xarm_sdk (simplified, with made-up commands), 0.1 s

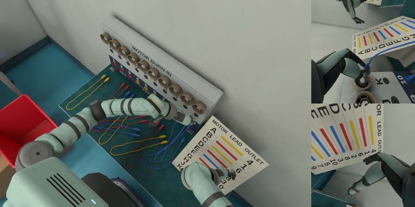R 459 -298 285, -10 -56 -82, 98 -18 0, 81, tips 13 -10 103, 18 89 104, 3 90 105. L 582 -46 296, 59 -9 -80, -12 97 -20, 1, tips 13 -29 104, 13 -49 105, 6 -37 53. Base. Camera 225 -132 1075, 36 27 -89, 66 -75 4
right.set_servo_cartesian([459.4, -298.0, 284.6, 179.8, 34.8, 79.4])
right.set_gripper_position(850)
right.move_thumb(12.6, -10.4, 103.3)
right.move_index(17.8, 89.0, 104.3)
right.move_middle(3.4, 89.6, 105.3)
left.set_servo_cartesian([582.1, -46.2, 295.5, -165.7, 34.3, -164.7])
left.set_gripper_position(13)
left.move_thumb(13.2, -29.1, 104.0)
left.move_index(13.3, -48.5, 104.8)
left.move_middle(5.7, -37.5, 52.6)
base.move(0.0, 0.0, 0.0)

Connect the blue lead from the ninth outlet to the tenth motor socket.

right.set_servo_cartesian([459.6, -297.8, 284.5, 179.8, 34.9, 79.4])
right.move_thumb(12.6, -10.3, 103.3)
left.set_servo_cartesian([598.8, -46.2, 253.7, -162.3, 34.0, -165.8])
left.set_gripper_position(0)
left.move_thumb(16.0, -49.8, 95.2)
left.move_index(17.7, -27.7, 95.0)
left.move_middle(5.7, -37.5, 52.5)
